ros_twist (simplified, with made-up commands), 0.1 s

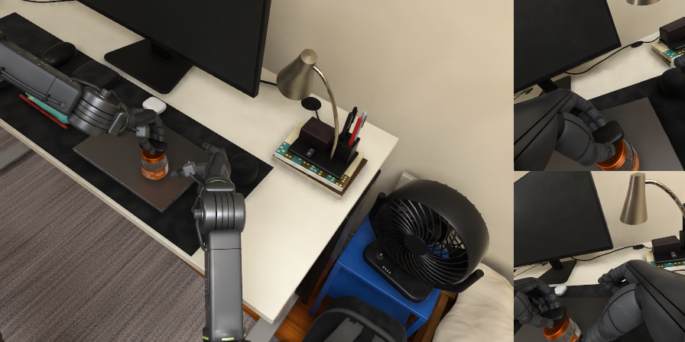R 563 -45 153, 5 86 -50, 100 -5 0, 80, tips 13 -7 104, 18 85 106, 3 85 105, -10 86 102, -24 83 88. L 574 70 113, 12 -22 -97, -94 -33 -4, 22, tips 12 -22 105, 18 -56 105, 4 -57 105, -11 -57 102, -23 -52 91. Camera 133 -419 824, 56 30 -77, 57 -81 11

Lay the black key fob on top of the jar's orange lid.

right_twist: {linear: {x: 0.000, y: 0.000, z: 0.000}, angular: {x: 0.00, y: 0.00, z: 0.00}}
right_gripper: {position: 0.081}
right_thumb: {thumb_x: 0.000, thumb_y: 0.000, thumb_z: 0.000}
right_index: {index_x: 0.000, index_y: 0.000, index_z: 0.000}
right_middle: {middle_x: 0.000, middle_y: 0.000, middle_z: 0.000}
right_ring: {ring_x: 0.000, ring_y: 0.000, ring_z: 0.000}
right_little: {little_x: 0.000, little_y: 0.000, little_z: 0.000}
left_twist: {linear: {x: -0.002, y: -0.001, z: -0.007}, angular: {x: 0.00, y: 0.00, z: 0.00}}
left_gripper: {position: 0.007}
left_thumb: {thumb_x: 0.000, thumb_y: 0.000, thumb_z: 0.000}
left_index: {index_x: 0.003, index_y: 0.012, index_z: -0.005}
left_middle: {middle_x: 0.000, middle_y: 0.000, middle_z: 0.000}
left_ring: {ring_x: 0.000, ring_y: 0.000, ring_z: 0.000}
left_little: {little_x: 0.000, little_y: 0.000, little_z: 0.000}
